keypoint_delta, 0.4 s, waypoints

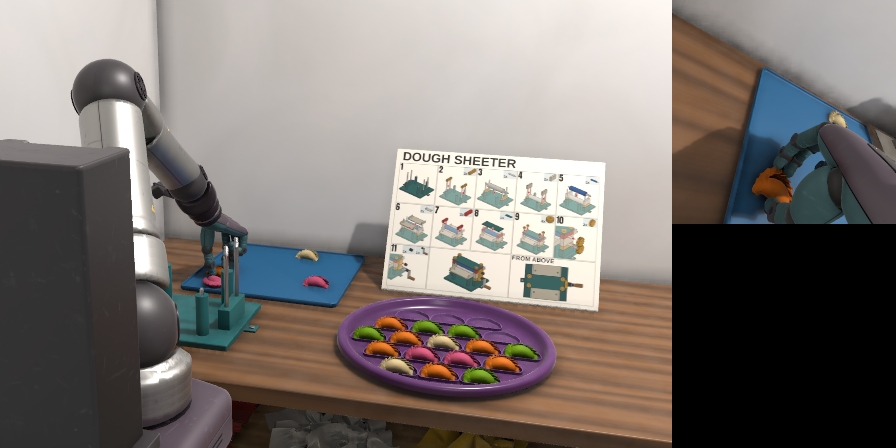R -225 526 1456, 0 100 0, 51 0 86, 31, tips 15 23 124, 24 69 126, 7 67 125, -10 40 66, -21 39 59. Base. Camera 547, 1 28 96, 100 -3 0

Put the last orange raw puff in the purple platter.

R501489500507500515490500486t501507499i499497499m500499500r500500496l501501497 B500500500
